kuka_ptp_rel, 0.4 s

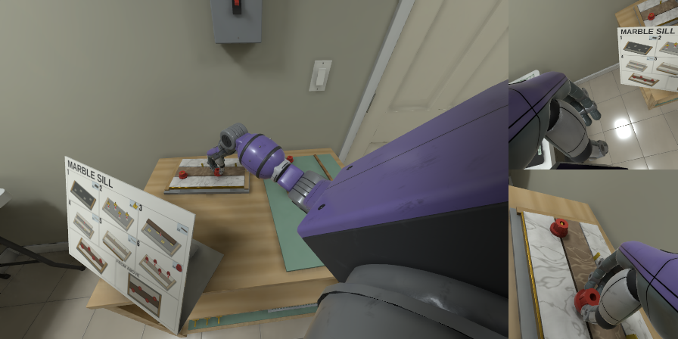R joints 53 36 -11 79 37 -68 3, 596 -367 57, -1 0 -100, 100 -1 -1, 17, tips 15 32 123, 24 64 124, 6 64 124, -10 40 61. L joints 142 17 -64 13 69 -115 -32, 557 292 503, -37 21 -91, -79 44 42, 30, tips 15 -24 125, 23 -69 125, 6 -69 125, -10 -40 66. Torso joints 460. Base. Head -49 41. Camera 128 -63 534, 50 -56 -66, -75 -66 0

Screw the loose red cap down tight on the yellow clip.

R: PTP_REL {A1 4.91, A2 -13.01, A3 -0.75, A4 -2.49, A5 -37.86, A6 -19.74, A7 47.50}
R: GRIP(2.2)
R: SET_ring({ring_x 0.0, ring_y 1.1, ring_z -3.7})
L: PTP_REL {A1 0.05, A2 0.00, A3 -0.27, A4 0.18, A5 0.31, A6 -0.03, A7 0.18}
L: GRIP(29.7)
